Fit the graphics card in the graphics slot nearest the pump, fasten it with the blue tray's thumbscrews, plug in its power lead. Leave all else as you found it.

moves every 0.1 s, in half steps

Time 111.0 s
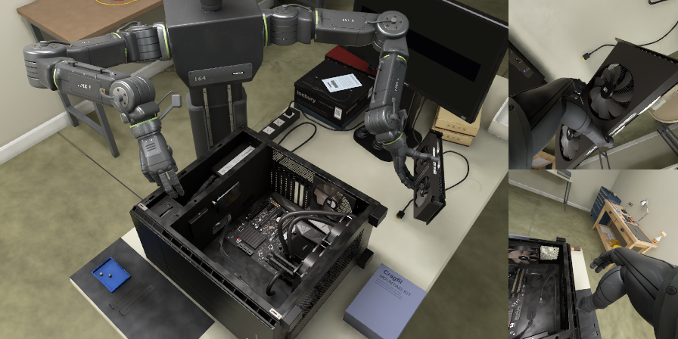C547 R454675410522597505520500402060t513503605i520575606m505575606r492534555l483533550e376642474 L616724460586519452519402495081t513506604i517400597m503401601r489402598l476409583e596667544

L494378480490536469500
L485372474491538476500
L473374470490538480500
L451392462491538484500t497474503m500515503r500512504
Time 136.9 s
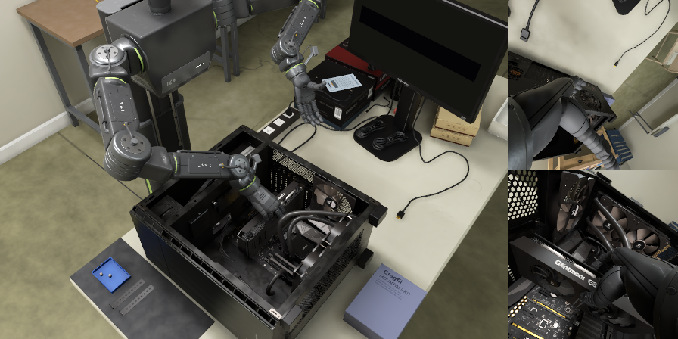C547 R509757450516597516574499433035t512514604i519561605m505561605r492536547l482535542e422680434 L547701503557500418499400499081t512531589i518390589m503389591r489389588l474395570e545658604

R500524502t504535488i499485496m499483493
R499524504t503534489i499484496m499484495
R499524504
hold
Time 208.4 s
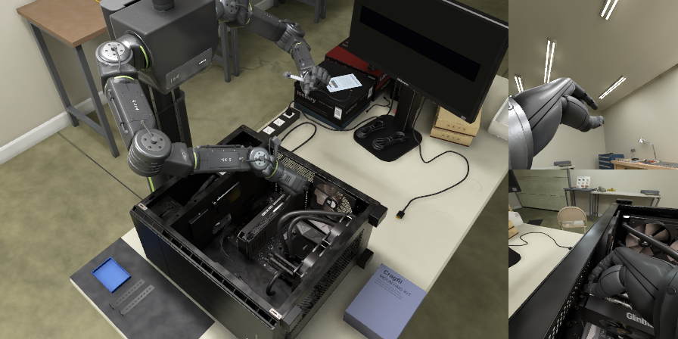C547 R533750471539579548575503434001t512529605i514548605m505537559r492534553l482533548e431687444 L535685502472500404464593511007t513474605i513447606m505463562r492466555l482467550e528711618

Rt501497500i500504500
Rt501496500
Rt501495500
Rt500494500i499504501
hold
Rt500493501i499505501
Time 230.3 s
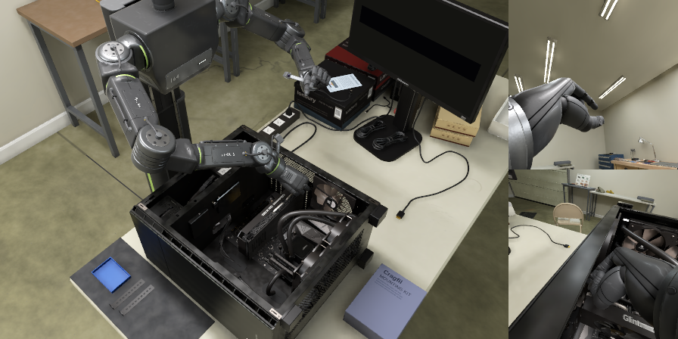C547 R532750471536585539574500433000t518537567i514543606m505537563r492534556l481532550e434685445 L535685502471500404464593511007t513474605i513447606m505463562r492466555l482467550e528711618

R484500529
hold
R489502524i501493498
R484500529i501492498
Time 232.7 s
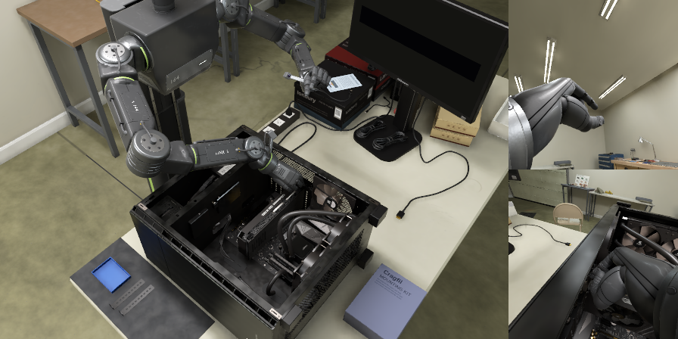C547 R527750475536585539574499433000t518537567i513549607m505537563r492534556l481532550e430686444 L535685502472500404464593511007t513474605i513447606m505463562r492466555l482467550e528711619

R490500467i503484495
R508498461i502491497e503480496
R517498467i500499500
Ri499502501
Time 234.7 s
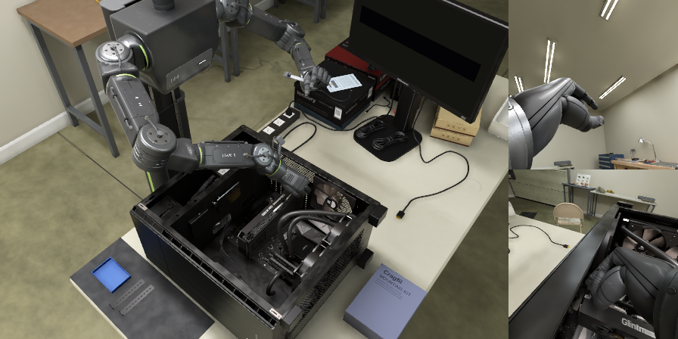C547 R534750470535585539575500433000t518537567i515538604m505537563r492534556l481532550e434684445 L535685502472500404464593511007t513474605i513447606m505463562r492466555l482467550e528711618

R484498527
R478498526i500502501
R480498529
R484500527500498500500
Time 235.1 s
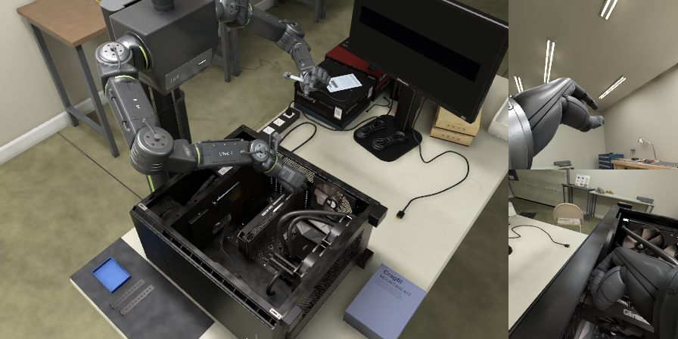C547 R531750472536585539574499433000t518537567i513550607m505537563r492534556l481532550e433685445 L535685502471500404464593511007t513474605i513447606m505463562r492466555l482467550e528711618

Ri501493498
R485502524i501490498
R480502527i502486497e498502500
R474502529i503482496e493500496
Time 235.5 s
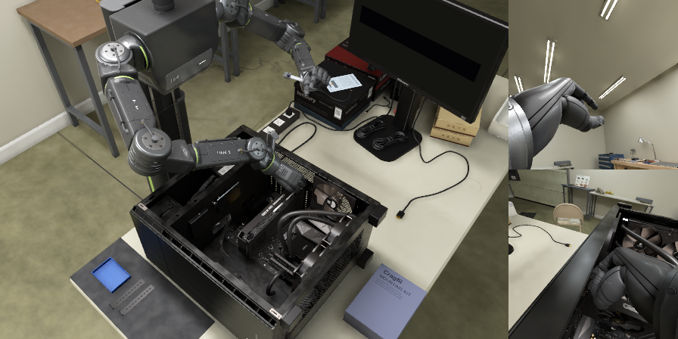C547 R529750474536585538574499433000t518537567i512555608m505537563r492534556l481532550e432686444 L535685502471500404464593511007t513474605i513447606m505463562r492466555l482467550e528711619

R472502529i503480495
R478502506i503479495
R486500479i504476494
R519500455i503484494
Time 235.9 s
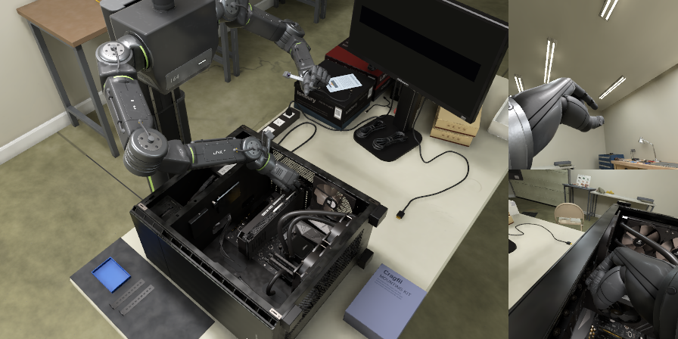C547 R526750474535585539575499433000t518537567i515536603m505537563r492534556l481532550e429685443 L535685503472500404464593511007t513474605i513447606m505463562r492466555l482467550e528711619

R551500451i501496498
R554502476i499502501
R536500505i499506503
R506498522i499505502e515500507
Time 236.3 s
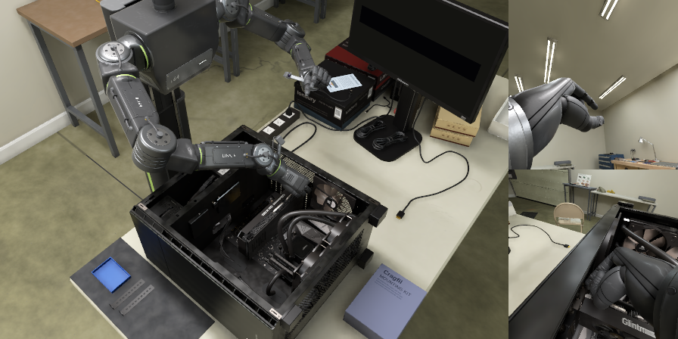C547 R534750470535585540575500434000t518537567i515539604m505537563r492534556l481532550e434684445 L536685502472500404464593511007t513474605i513447606m505463562r492466555l482467550e528711618

R485496525
R476498526i500501500
R478498528
R484500527i501495499
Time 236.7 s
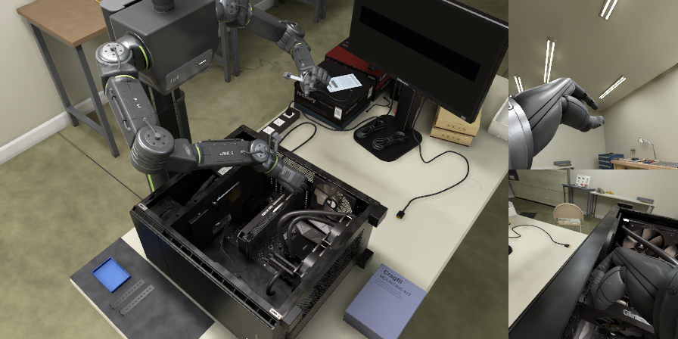C547 R531750472536585539574499433000t518537567i513549607m505537563r492534556l481532550e433684445 L535685502471500404464593511007t513474605i513447606m505463562r492466555l482467550e528711618

R489500524i501493498
R485502525
R478502526i502486497
R474502529i503482496
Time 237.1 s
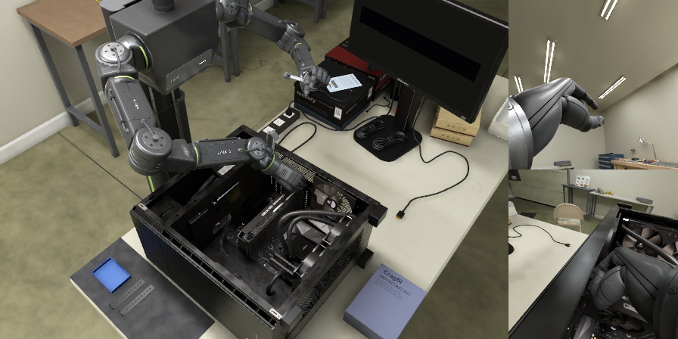C547 R529750474536585538574499433000t518537567i512557608m505537563r492534556l481532550e432685444 L535685502472500404464593511007t513474605i513447606m505463562r492466555l482467550e528711619

R472502527i503478495
R478500506i503478495
R487500471i503484495
R519500455i503486495e512482500
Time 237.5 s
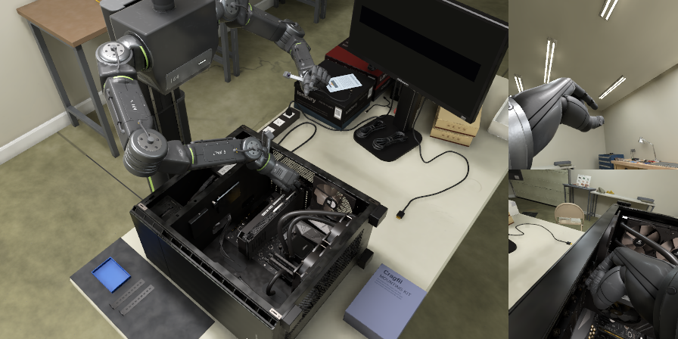C547 R526750474535585539575500433000t518537567i515536603m505537563r492534556l481532550e429686443 L535685503472500404464593511007t513474605i513447606m505463562r492466555l482467550e528711619

R549502451i500497499e538476512
R554500476i499504501e547484518
R536500505i499503501
R508498522i500501500
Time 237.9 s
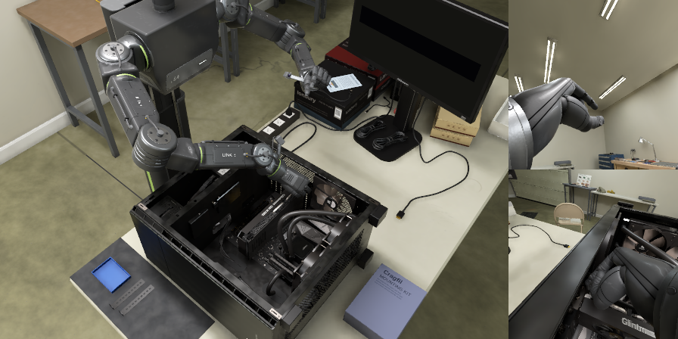C547 R534750470535585539575500434000t518537568i515537604m505537563r492534556l481532550e435683445 L536685502472500404464593511007t513474605i513447606m505463562r492466555l482467550e528711618

R487496526i500501501
R478496528i500502501
R480498531i500501500
R486500528
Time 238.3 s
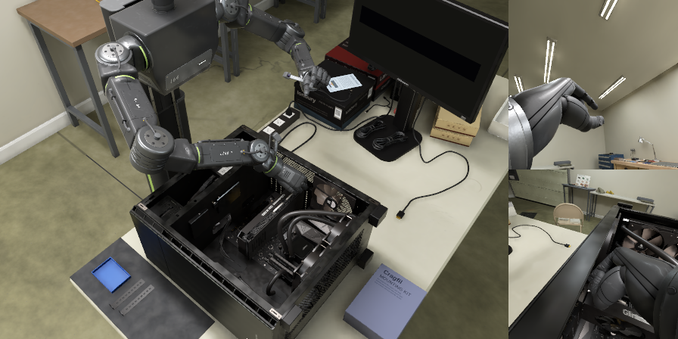C547 R531750472536585539574499433000t518537567i513549607m505537563r492534556l481532550e433684445 L535685502471500404464593511007t513474605i513447606m505463562r492466555l482467550e528711618

R489502524i501492498
R487502526
R478502528i502487497
R473502531i503483496
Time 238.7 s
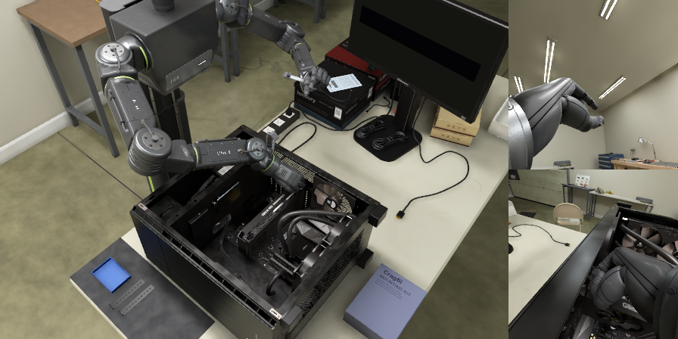C547 R529750474536585538574499433000t518537567i512554607m505537563r492534556l481532550e432685444 L535685502472500404464593511007t513474605i513447606m505463562r492466555l482467550e528711619

R474500529i503483495
R476502505i503479494
R486500479i504476493
R519500457i503485495e512478500
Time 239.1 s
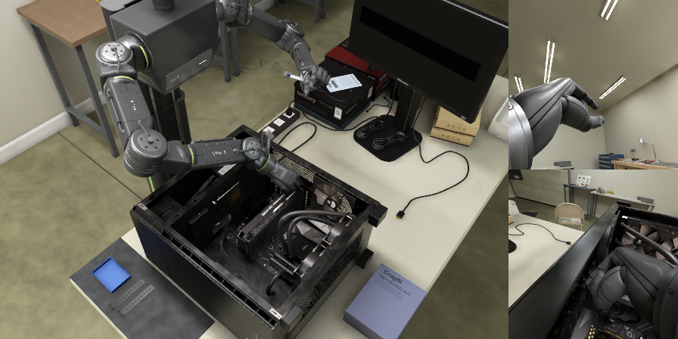C547 R526750474535585539575499433000t518537567i515535602m505537563r492534556l481532550e429686443 L535685503472500404464593511007t513474605i513447606m505463562r492466555l482467550e528711619

R551500451i500499500
R554500476i499505502
R536500505
R506498522
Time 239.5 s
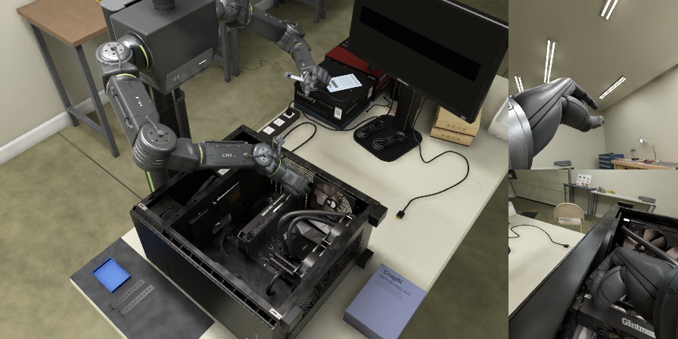C547 R534750470535585539575500434000t518537567i515538604m505537563r492534556l481532550e435683445 L536685502472500404464593511007t513474605i513447606m505463562r492466555l482467550e528711618

R485496525
R478496528i500502501
R480498531
R486500528
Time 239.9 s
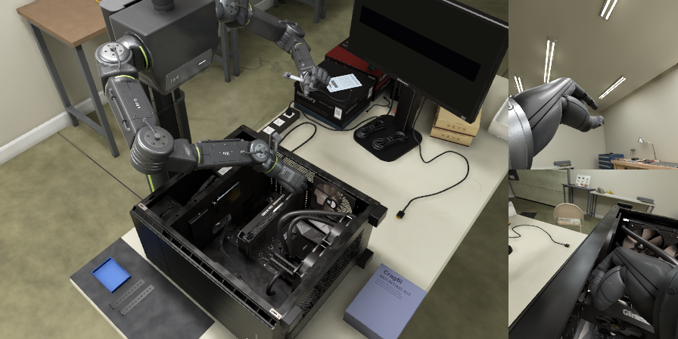C547 R531750472536585539574499433000t518537567i513550607m505537563r492534556l481532550e433684445 L535685502471500404464593511007t513474605i513447606m505463562r492466555l482467550e528711618

R489502524i500495499
R487502526i501491498
R480502529i502488497
R475502532i502485497
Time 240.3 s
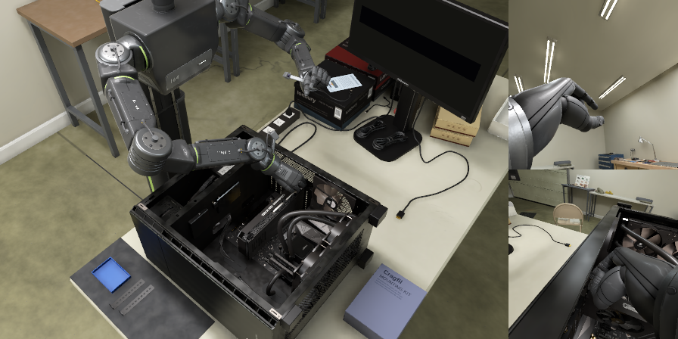C547 R529750474536585538574499433000t518537567i512555608m505537563r492534556l481532550e432685444 L535685502471500404464593511007t513474605i513447606m505463562r492466555l482467550e528711619

R474502529i503481496
R479502504i503478495e487494493
R482502478i504476494
R499498463i503485495
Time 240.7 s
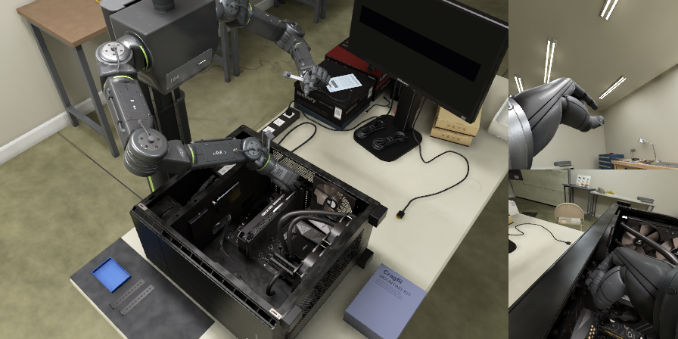C547 R526750474535585539575499433000t518537567i515536603m505537563r492534556l481532550e429685443 L535685503472500404464593511007t513474605i513447606m505463562r492466555l482467550e528711619

R514496462i501497499
R515498475i500502501
Ri499503501
hold
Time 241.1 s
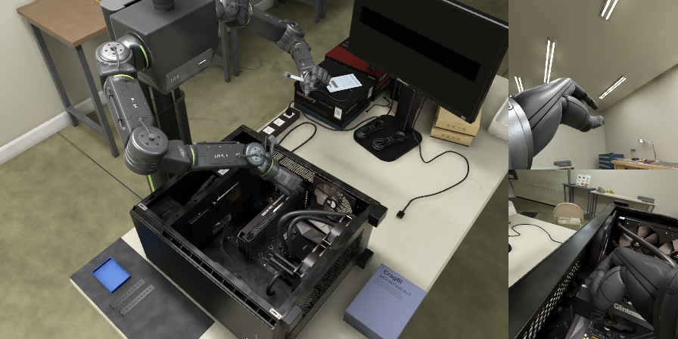C547 R528750469535585540575500434000t518537567i515537604m505537563r492534556l481532550e430684443 L535685502472500404464593511007t513474605i513447606m505463562r492466555l482467550e528711619

hold
hold
hold
R520500494
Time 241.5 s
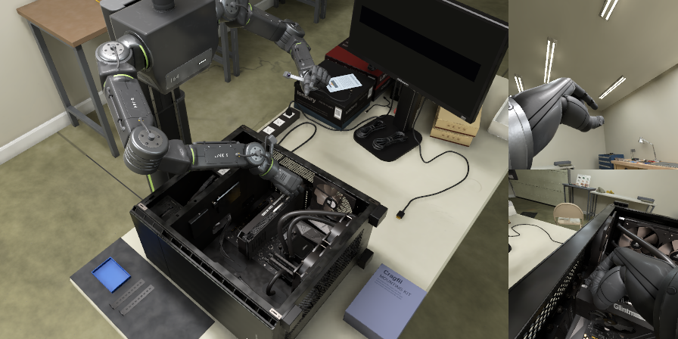C547 R528750469535585539575500434000t518537567i515537604m505537563r492534556l481532550e430684443 L535685502472500404464593511007t513474605i513447606m505463562r492466555l482467550e528711618

R536500491
R538500502
R523500517
R501500527e511504506
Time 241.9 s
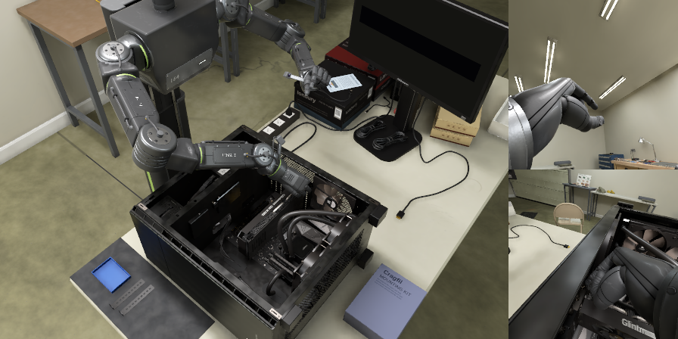C547 R534750470535585539575500434000t518537567i515538604m505537563r492534556l481532550e435684445 L535685502472500404464593511007t513474605i513447606m505463562r492466555l482467550e528711618

R485498525
R478498528i499502501
R480498531i499501500
R484500527i500498499
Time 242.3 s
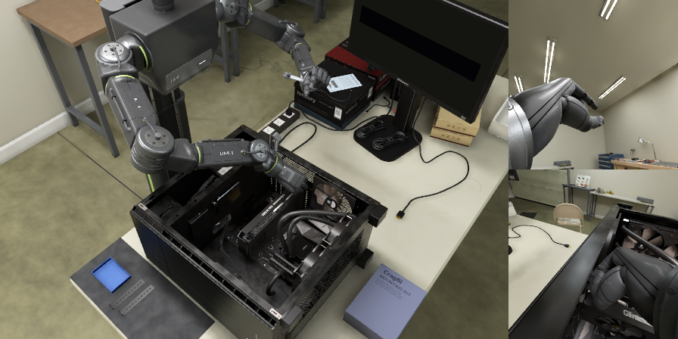C547 R531750472536585539574499433000t518537567i513549607m505537563r492534556l481532550e433684445 L535685502471500404464593511007t513474605i513447606m505463562r492466555l482467550e528711618

R489502524i501493498
R485502525i501490498
R480502531i502488497
R473502533i503484496
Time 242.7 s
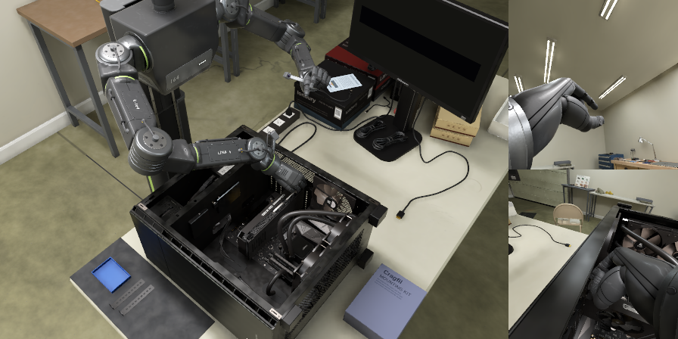C547 R529750474536585538574499433000t518537567i512555608m505537563r492534556l481532550e432685444 L535685502472500404464593511007t513474605i513447606m505463562r492466555l482467550e528711619

R472502529i503478494
R478502506i504476494
R486502479i505473493
R519500457e514480501
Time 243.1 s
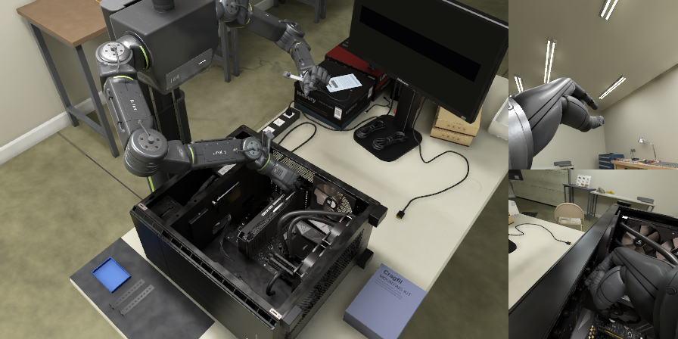C547 R526750474535585539575499433000t518537567i517535603m505537563r492534556l481532550e429686443 L535685503472500404464593511007t513474605i513447606m505463562r492466555l482467550e528711619

R551500451i500497499e538474512
R554500476i498503501
R536498503
R506498522i499502501
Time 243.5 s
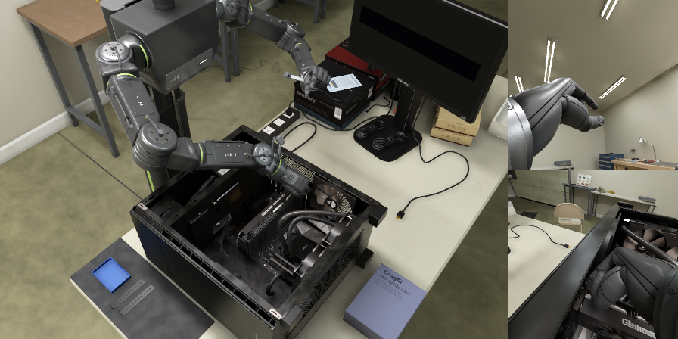C547 R534750470535585539575500434000t518537568i515538604m505537563r492534556l481532550e435683445 L536685502472500404464593511007t513474605i513447606m505463562r492466555l482467550e528711618

R485498525i499504501
R476498528
R478498528
R485500525i501491498
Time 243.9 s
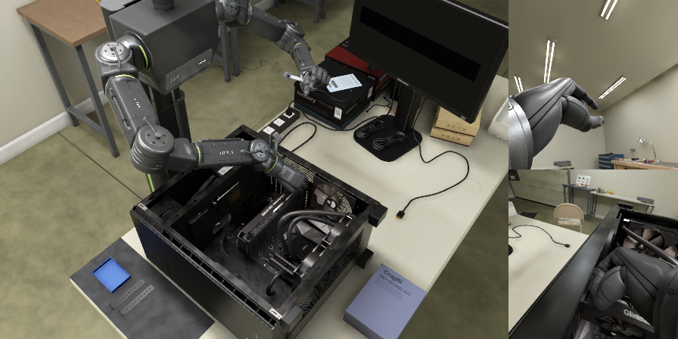C547 R531750472536585539574499433000t518537567i513552607m505537563r492534556l481532550e433684445 L535685502472500404464593511007t513474605i513447606m505463562r492466555l482467550e528711618

R489502522i502487496
R485502524
R478502526i503483496
R473502531i503480495
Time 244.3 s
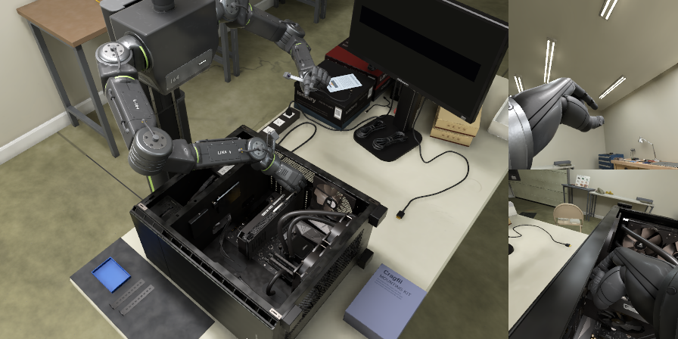C547 R529750474536585538574499433000t518537567i512556608m505537563r492534556l481532550e432685444 L535685502472500404464593511007t513474605i513447606m505463562r492466555l482467550e528711618

R472502529i504477494
R478502506i504478494
R489500473i503483494e487486491
R521500457i502484494e514480501
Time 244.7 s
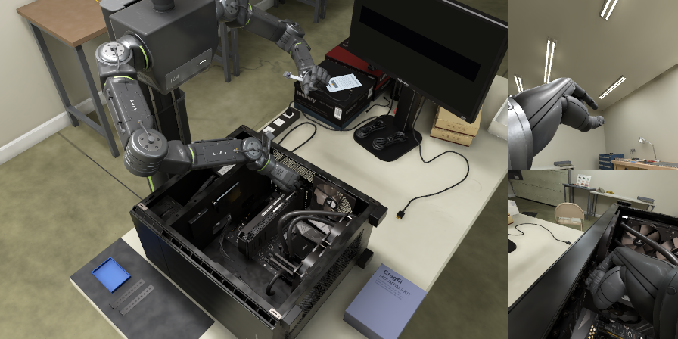C547 R526750474535585539575500433000t518537567i516535602m505537563r492534556l481532550e429685443 L535685503472500404464593511007t513474605i513447606m505463562r492466555l482467550e528711619

R550498453i500497499e538476512
R551500478i499504502
R534498503i499504502
R506498522i500503501
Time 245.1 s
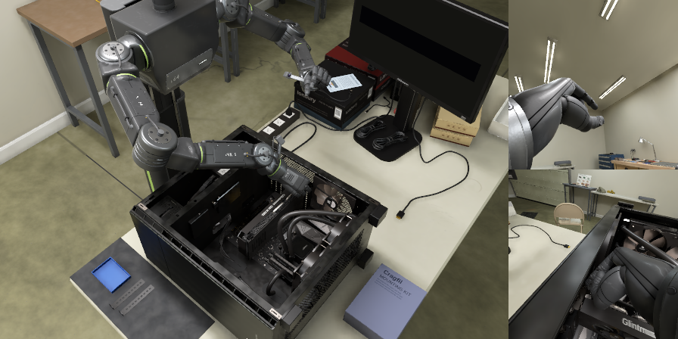C547 R534750470535585539575500434000t518537567i515538604m505537563r492534556l481532550e435683445 L536685502472500404464593511007t513474605i513447606m505463562r492466555l482467550e528711619

R485498525i500502501
R478498528i500502501
R478500528i500499500
R484500527i500496499
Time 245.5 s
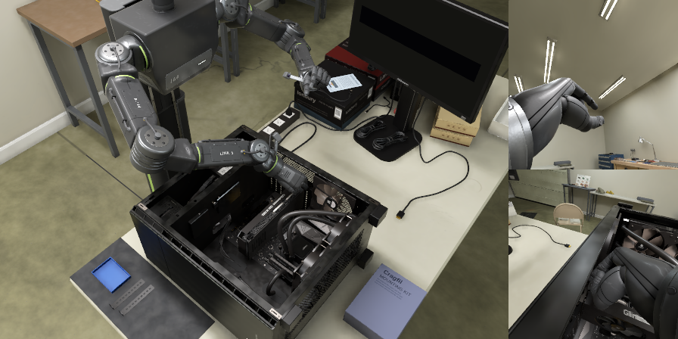C547 R531750472536585539574499433000t518537567i513550607m505537563r492534556l481532550e433684445 L535685502471500404464593511007t513474605i513447606m505463562r492466555l482467550e528711618

Ri501493498
R487502524i502490498
R480502527i502487497
R473504531i502485496
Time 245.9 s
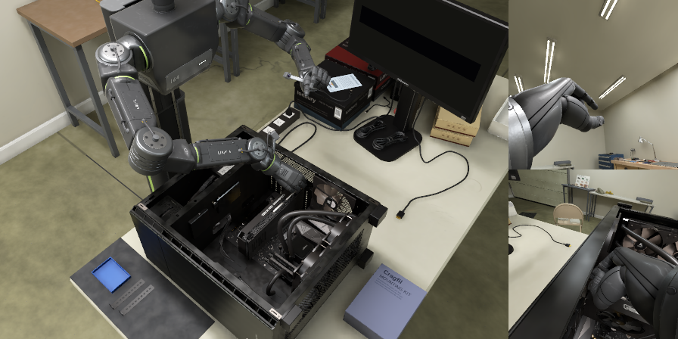C547 R529750473536585538574499433000t518537567i512556608m505537563r492534556l481532550e432685444 L535685502472500404464593511007t513474605i513447606m505463562r492466555l482467550e528711619

R471502531i503481496
R476502507i504478494e487496493
R484502478i504473493
R501500464
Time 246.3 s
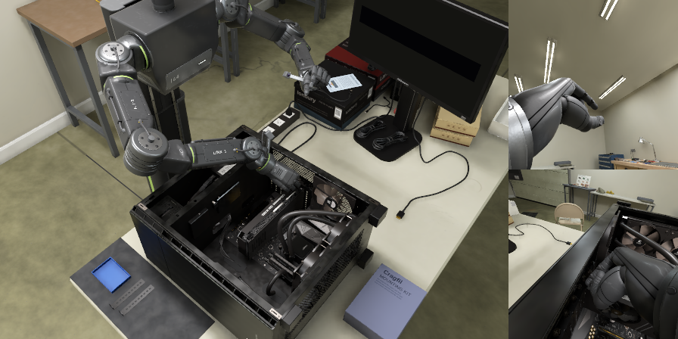C547 R526750474536585539575499433000t518537567i515535602m505537563r492534556l481532550e430685443 L535685503472500404464593511007t513474605i513447606m505463562r492466555l482467550e528711619

R514496462i501496498
R515496475i499503502
Ri499505502
hold
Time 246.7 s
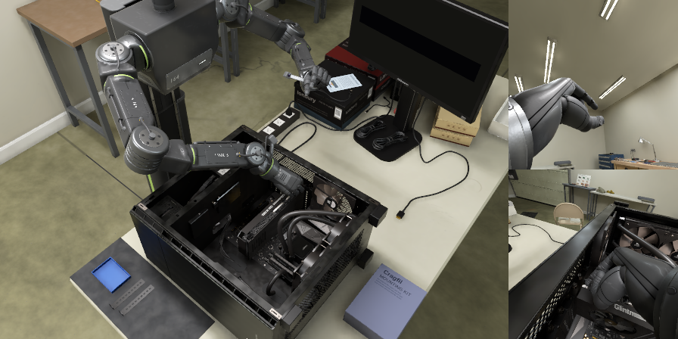C547 R528750470535585539575500434000t518537567i515537603m505537563r492534556l481532550e430683443 L535685502472500404464593511007t513474605i513447606m505463562r492466555l482467550e528711619

Ri500503501
Ri499503501
hold
R509500496
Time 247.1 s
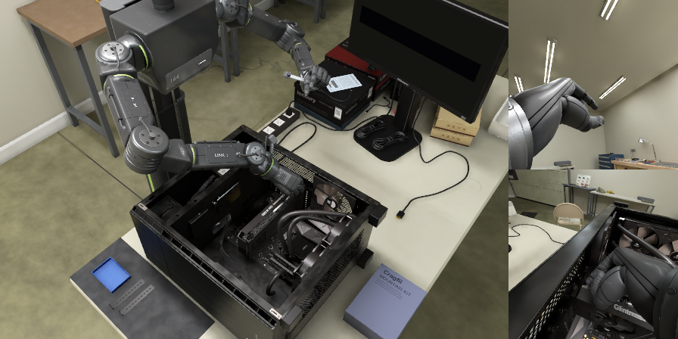C547 R528750470535585539575500434000t518537567i514540604m505537563r492534556l481532550e430683443 L535685502472500404464593511007t513474605i513447606m505463562r492466555l482467550e528711618

R527502489
R536502495
R529502510
R512502523
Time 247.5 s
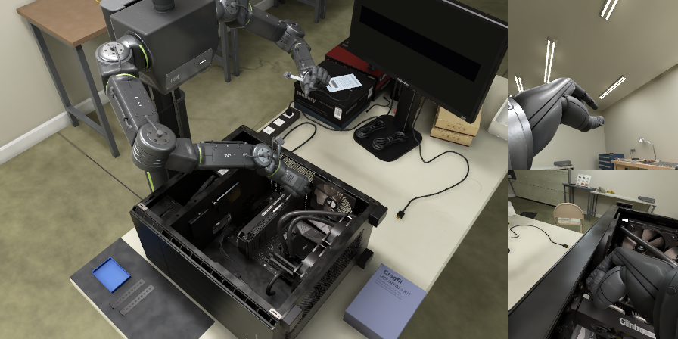C547 R534750469535585539575500434000t518537567i514540604m505537563r492534556l481532550e434683445 L535685502472500404464593511007t513474605i513447606m505463562r492466555l482467550e528711618

R493500527
R481498525e494504499
R476498526i500498500e491500496
R481500525i501494499
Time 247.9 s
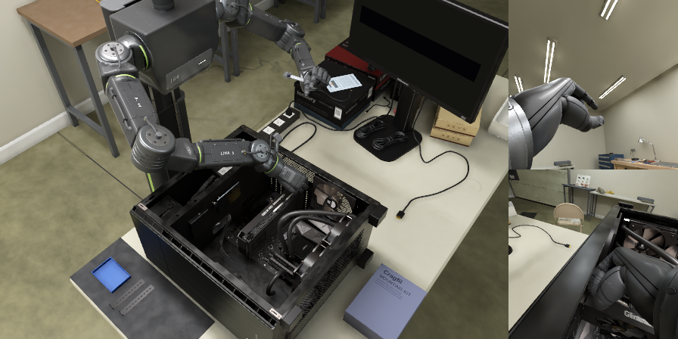C547 R532750472536585539574499433000t518537567i513551607m505537563r492534556l481532550e434684445 L535685502472500404464593511007t513474605i513447606m505463562r492466555l482467550e528711618

R487500522i502490497
R488502520i502486496
R483502525502498500500
R476502530i503484496
